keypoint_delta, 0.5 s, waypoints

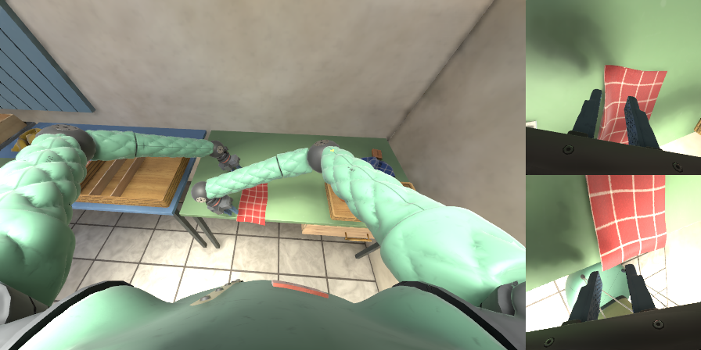R -146 804 380, 50 87 -3, 86 -50 -4, 30. L -133 804 632, 50 87 -3, 86 -50 -6, 30. Base. Head 0 52. Camera 1667, 0 79 61, 100 0 0

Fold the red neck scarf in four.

R548471462464508528472515565 L510463471480516485476506526 B500500500 E501500
